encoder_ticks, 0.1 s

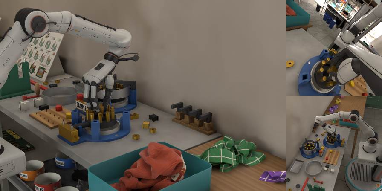R joints 2 38 75 -53 135 127, 562 -54 905, -3 -1 -100, -100 -2 3, 20, tips 21 46 176, 34 87 178, 9 87 177, -14 61 80, -31 59 72. Torso joints 437. Base. Camera -455 -1437 1513, 64 70 -31, 74 -68 -1
2076,2477,2898,1445,3580,3492,20,21,46,176,34,87,178,9,87,177,-14,61,80,-31,59,72,437,0,0,2048

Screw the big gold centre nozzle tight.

2141,2483,2888,1596,3565,3691,5,24,59,172,33,80,176,9,81,175,-14,60,79,-30,59,72,436,0,0,2048
